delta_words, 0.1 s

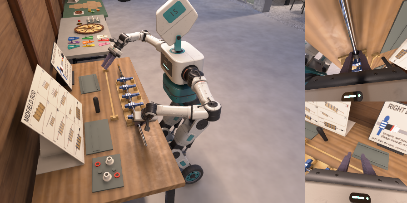R -377 812 1580, -59 71 -39, -54 0 84, 40. L -99 938 1069, -31 80 51, -95 -21 -25, 25. Base. Camera 994, -1 59 81, 100 2 0

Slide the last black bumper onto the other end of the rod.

R down 1 L left 8 away 31 tipaway 0 close 5 B500500500
